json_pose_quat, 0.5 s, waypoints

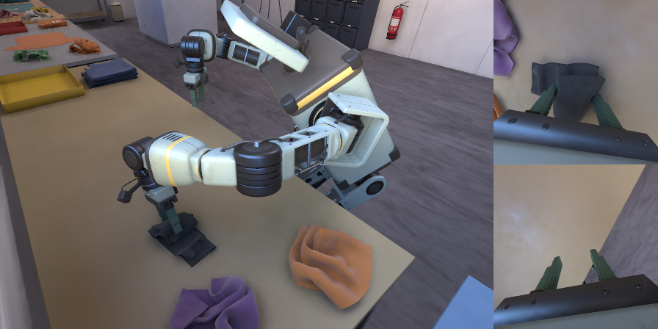R 469 -200 134, 1 0 -100, -45 -89 -1, 54. L 574 340 29, -20 34 -92, 48 -78 -40, 66. Base. Camera 461 872 626, -14 -78 -61, -98 17 0
{"right": {"position": [0.469, -0.200, 0.134], "rotation": [0.002, -0.972, 0.234, -0.006], "gripper": 0.054}, "left": {"position": [0.574, 0.340, 0.029], "rotation": [0.196, -0.943, -0.263, 0.053], "gripper": 0.066}, "base": [0.000, 0.000, 0.000]}

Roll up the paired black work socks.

{"right": {"position": [0.469, -0.199, 0.134], "rotation": [0.001, -0.972, 0.234, -0.001]}, "left": {"position": [0.574, 0.340, 0.027], "rotation": [0.249, -0.931, -0.259, 0.069], "gripper": 0.046}}
